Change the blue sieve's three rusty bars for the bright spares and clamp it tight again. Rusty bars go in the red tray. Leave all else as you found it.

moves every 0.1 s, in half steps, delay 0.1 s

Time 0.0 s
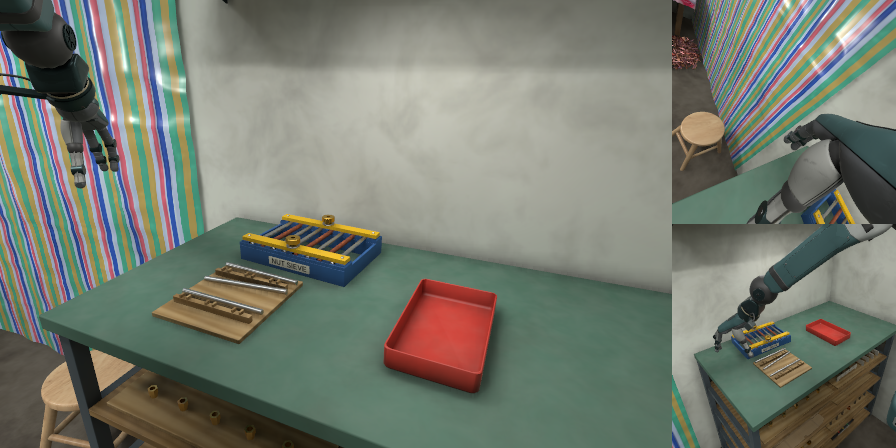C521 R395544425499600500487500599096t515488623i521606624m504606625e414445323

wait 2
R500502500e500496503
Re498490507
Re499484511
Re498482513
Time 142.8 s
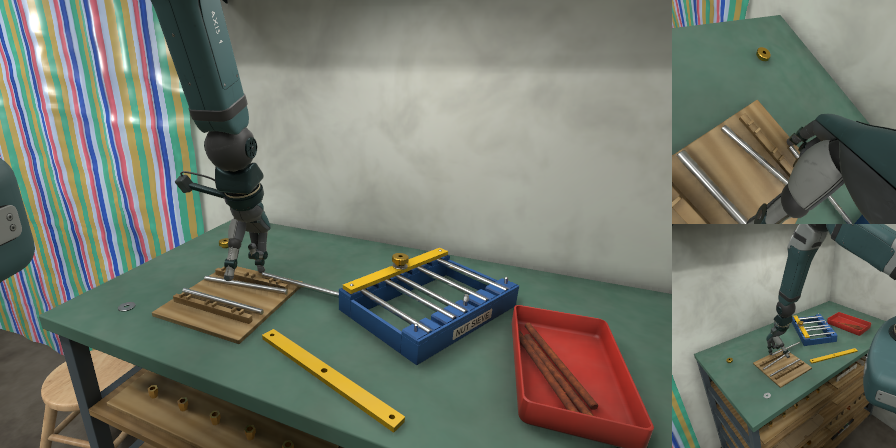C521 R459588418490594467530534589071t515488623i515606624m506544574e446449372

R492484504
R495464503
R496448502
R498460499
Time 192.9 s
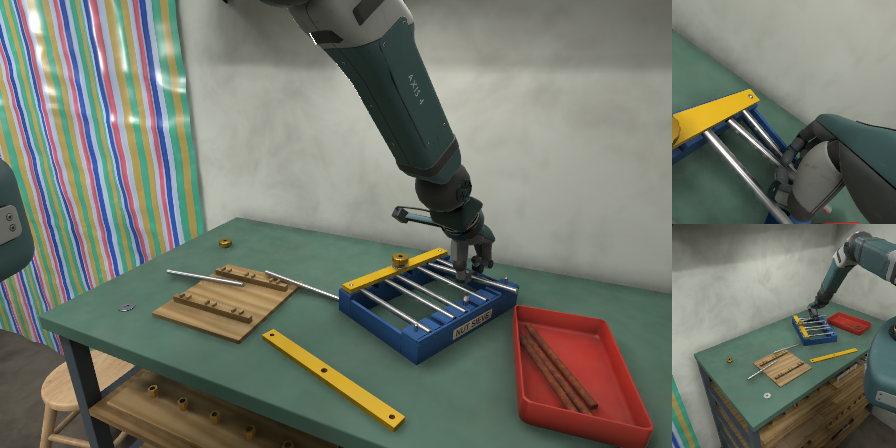C521 R560590411509600498573495568000t518536605i519556607m507543571e487476352

R498500499500502503500m500500497
R496500499502504504500t500508497m500500497
R496500499503506503500t500509496i500492496m500500497
R494502498505506504500
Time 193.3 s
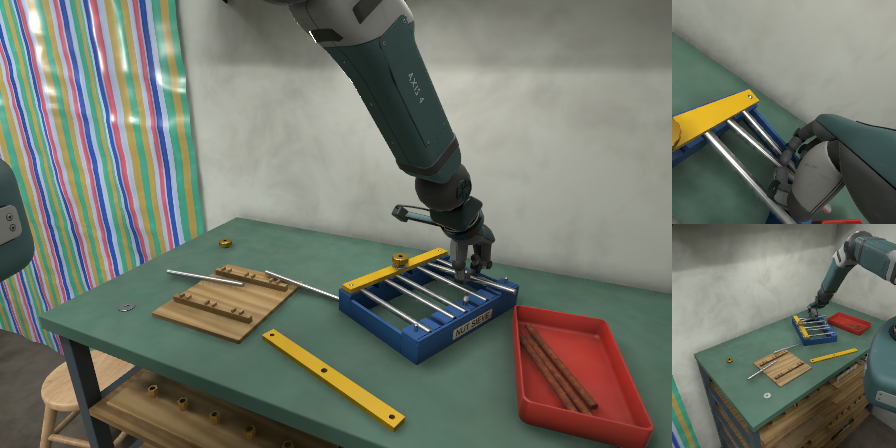C521 R560590411508600499575495566000t518536606i520555608m507543568e487476352

R494502498505508504500m500500497
R495502496505508504500
R495502496
R496502499502502501500m500501498
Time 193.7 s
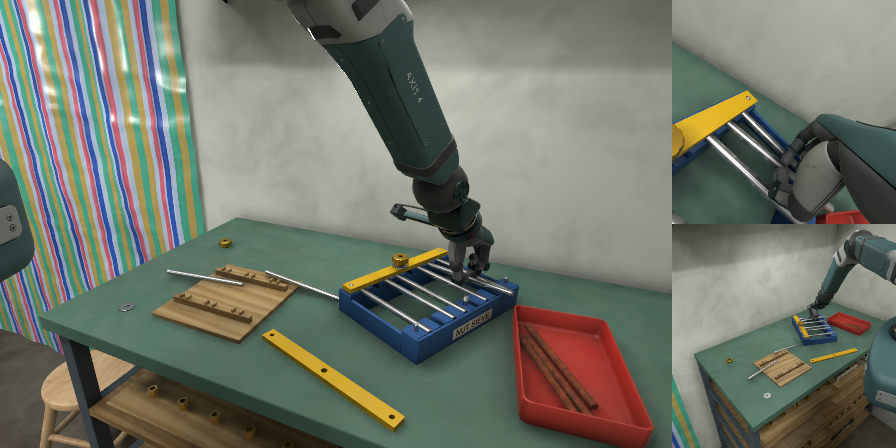C521 R558590410505600502578495562000t518536606i519555608m507544565e487475352

hold
hold
R496502505
R494502508500502503500t501510495i502490494m500501500
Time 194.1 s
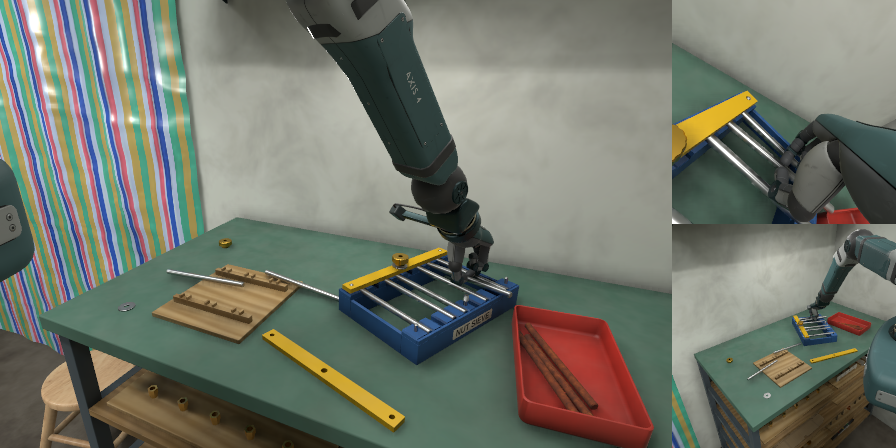C521 R558590411505600502578494562000t518536606i519555608m507544563e487475352

R491502511502502504500
R491502514503502503500i502490493
R491502514
R491502514502500501500
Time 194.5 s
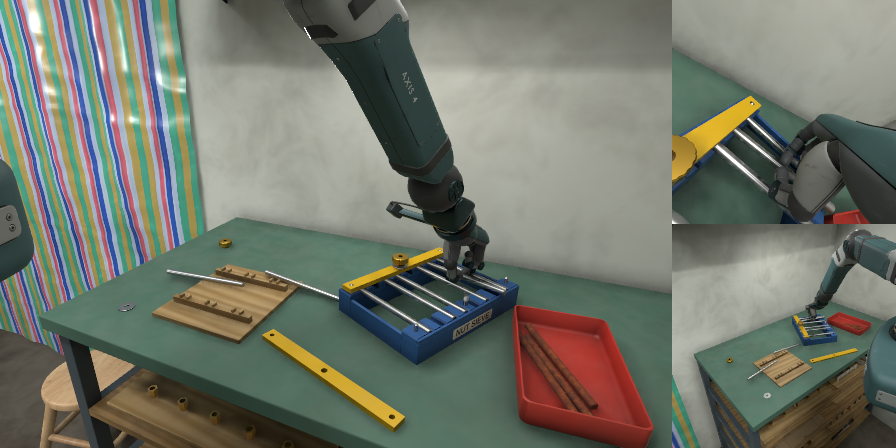C521 R556590413504600504579495561000t518536606i520555608m507545563e487475353

R489502514503502503500
R487502515
hold
hold
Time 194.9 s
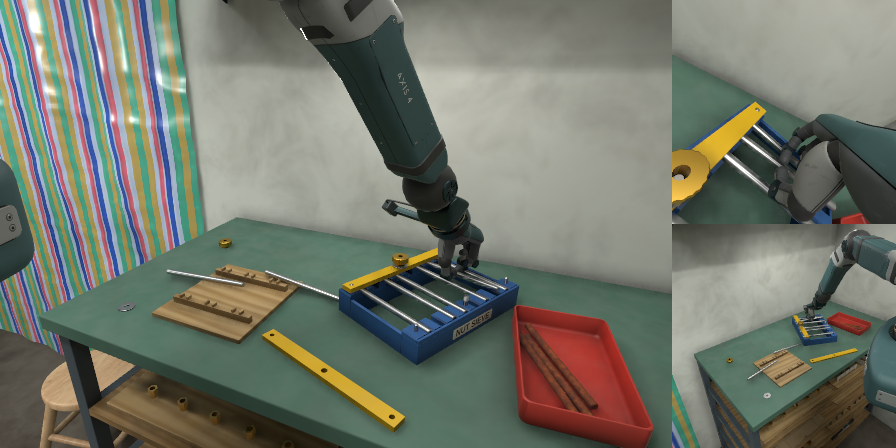C521 R555590415503600506580494560000t517536606i521555608m507545563e486475354

hold
Rt501505498i500494497
Rt501500500i500499500
Rt500498500i500502500
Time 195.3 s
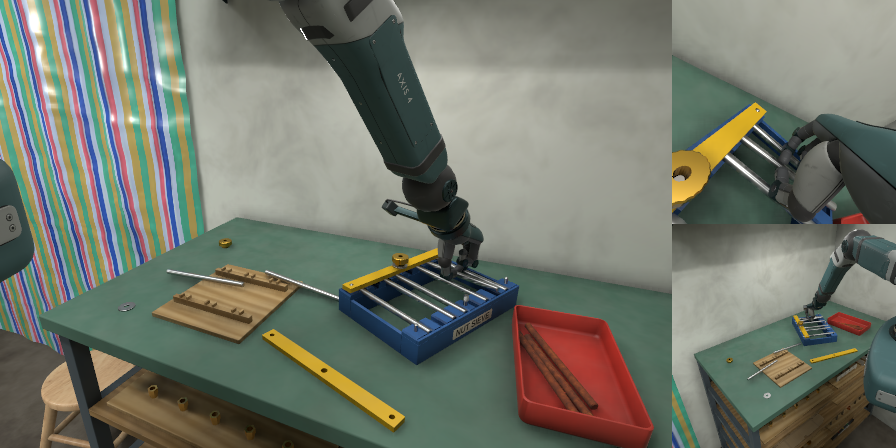C521 R555590415503600506580494560000t517536606i521555608m507545563e486475354

Rt500496501i500504500
hold
Rt500497500
hold
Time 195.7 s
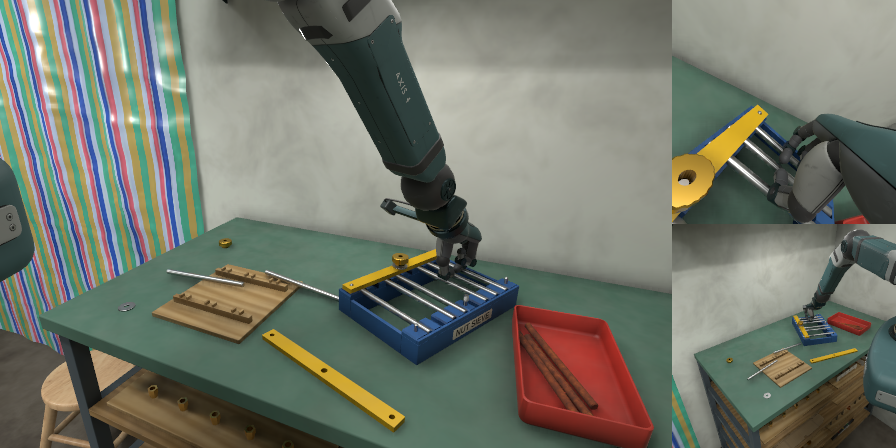C521 R554590416502600506580495560003t517534606i521558608m507545563e486475354

hold
R500498500500500500500t500497500
R500490500
R500472500
R500450500t500501501i499502500m500499504
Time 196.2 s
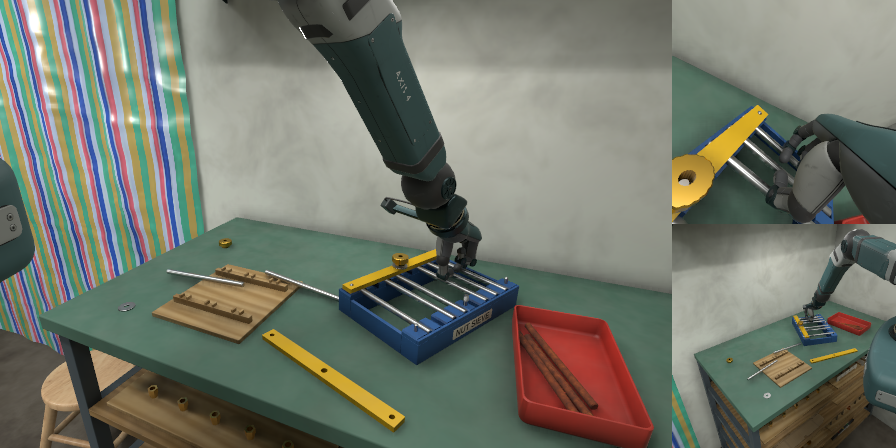C521 R554590416502600505580495560006t517531605i521559608m507545563e485474354

R489436501500498500500t500502501i498502500m500499506
R466434503499496502500m500500506
R438450506499492502500t500499500i498503499m500500506
R413474508499490502500m500499505
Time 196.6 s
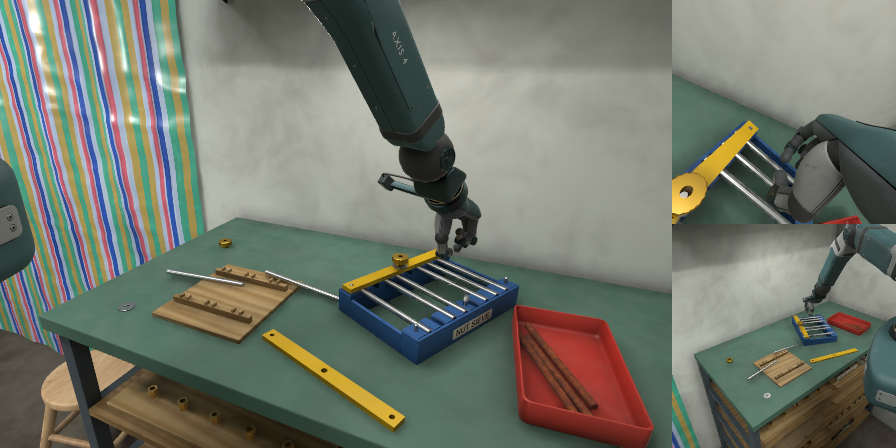C521 R551578416502600506579495561005t517532606i519561608m507544568e483463353

R396494510499486502500m500499504
R390500510499486502500
R387500511499484502500
R387500511499484502500
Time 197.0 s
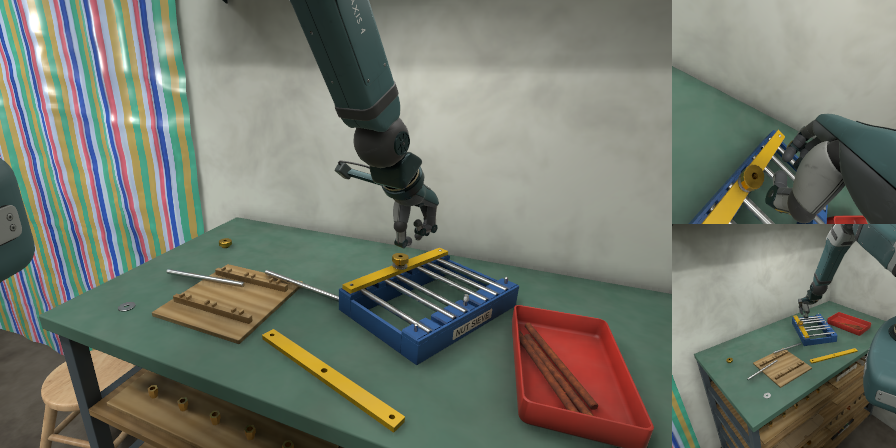C521 R529575418501600505573496569007t517531606i518563607m507544573e473451357

R387500511499484502500
R389500512497482503500
R386500512497482503500
R386502512499482502500
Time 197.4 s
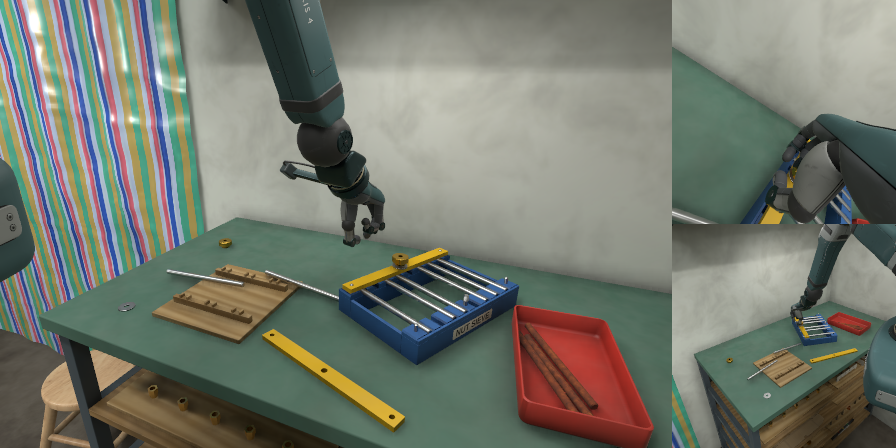C521 R509575419500600504565497576007t517531606i518563607m507544574e467446359

R386500512499480502500
R386500512499480502500
R386500512499478502500
R386502512499478502500
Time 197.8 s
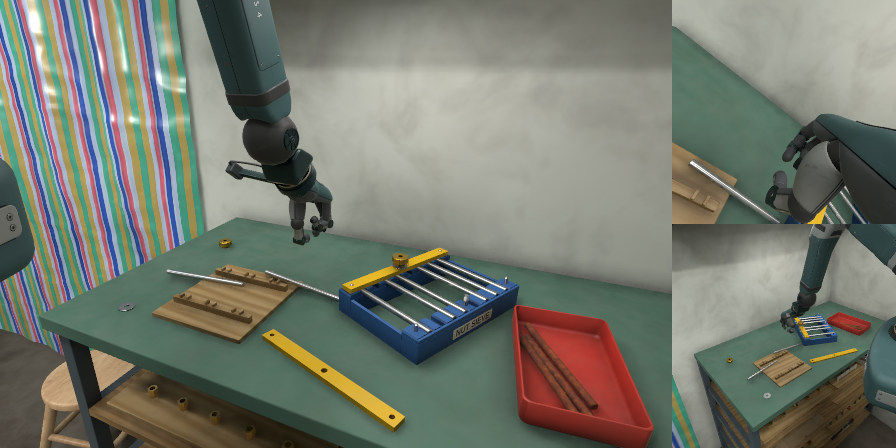C521 R483575421499600503552498585007t517531606i518563607m507544574e454441364

R386500512499478502500
R386500512499478502500
R385502511499476502500
R386504512499476502500
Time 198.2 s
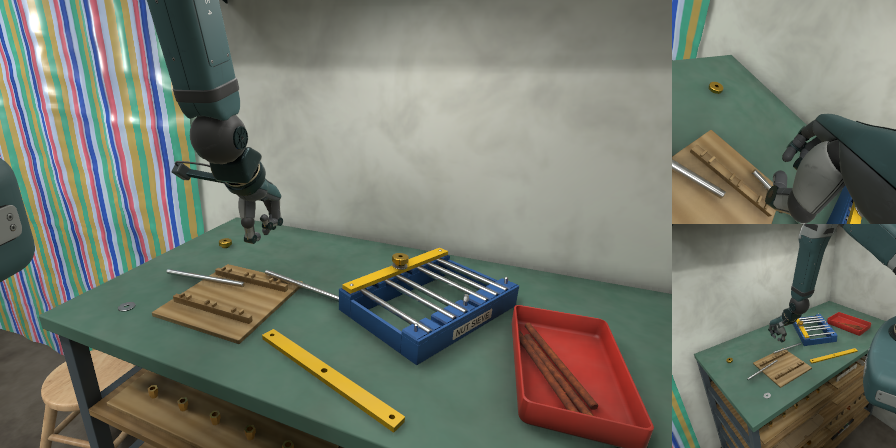C521 R464575423498600502540499592007t517531606i518563607m507544574e446440367

R400522511499478502500
R424552507499484502500
R452570505499490502500
R476570504
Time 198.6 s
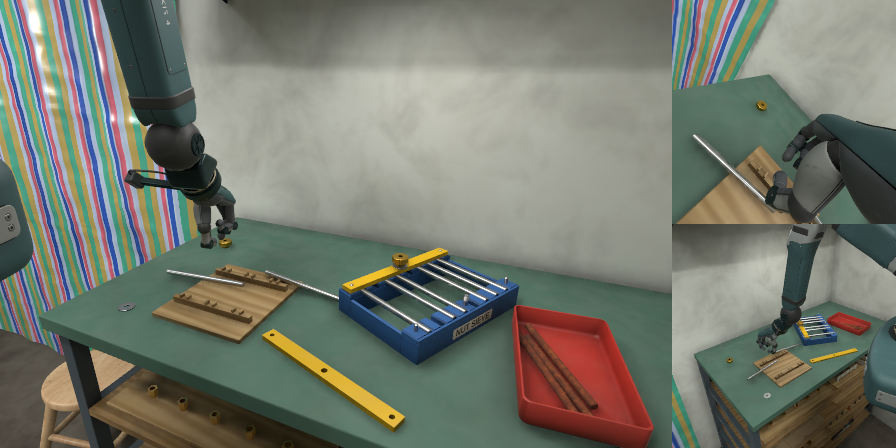C521 R444580425498600501526500597007t517531606i518563607m507544574e436443372

R492550501
R498524499
hold
hold
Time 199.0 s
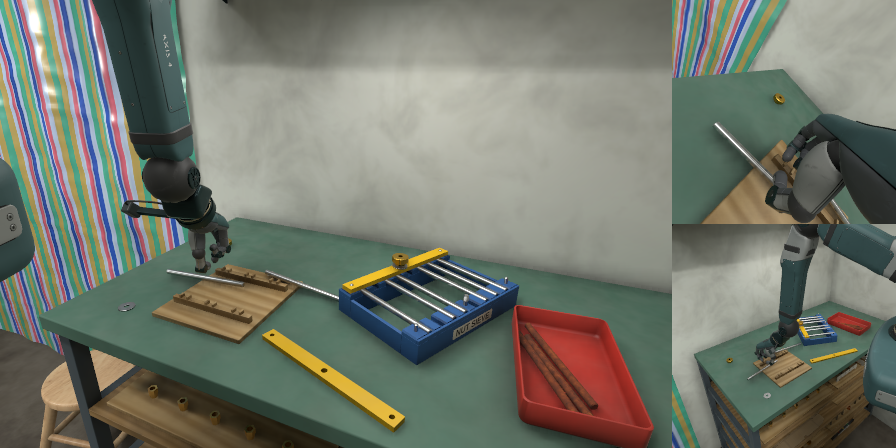C521 R441590425497600500524500597007t517531606i518563607m507544574e436452377

R489510504500502503500
R478522508501502506500
R478528508501502506500
R482528506502502504500
